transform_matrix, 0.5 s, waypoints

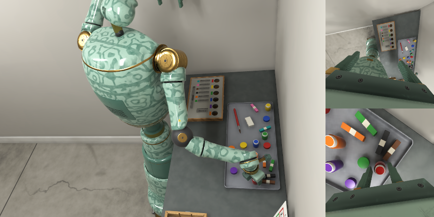R -53 -622 34, 16 -7 -98, -39 -92 0, 44. L 345 -48 637, 0 0 -100, 0 -100 0, 110. Base. Camera -741 -918 1390, 48 51 -72, 53 -82 -23
right matrix: 0.909 -0.385 0.161 -0.053 -0.379 -0.923 -0.070 -0.622 0.175 0.003 -0.984 0.034; gripper: 0.044
left matrix: 1.000 0.001 -0.001 0.345 0.001 -1.000 -0.001 -0.048 -0.001 0.001 -1.000 0.637; gripper: 0.110
base: 0.000 0.000 0.000

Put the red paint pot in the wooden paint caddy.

right matrix: 0.908 -0.386 0.161 -0.053 -0.380 -0.922 -0.070 -0.622 0.175 0.003 -0.985 0.033; gripper: 0.022
left matrix: 1.000 0.000 0.000 0.345 0.000 -1.000 0.000 -0.048 0.000 0.000 -1.000 0.637
base: 0.000 0.000 0.001
